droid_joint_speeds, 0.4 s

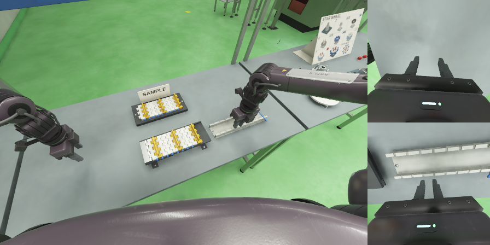R joints 95 51 -119 91 -65 3 -67, 494 -302 73, 0 1 -100, 29 -96 -1, 19. L joints 111 78 -128 110 -73 -2 -132, 394 396 112, 0 0 -100, 95 32 0, 50. Torso joints 806. Base. Camera 127 -6 665, 56 -5 -83, -8 -100 0

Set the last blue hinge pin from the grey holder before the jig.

[-0.02, -0.08, -0.20, -0.87, 0.11, 0.42, -0.67, 0.83, 0.00, 0.00, 0.00, 0.00, 0.00, 0.00, 0.00, 0.55, 0.002, 0.000, 0.000, 0.000]
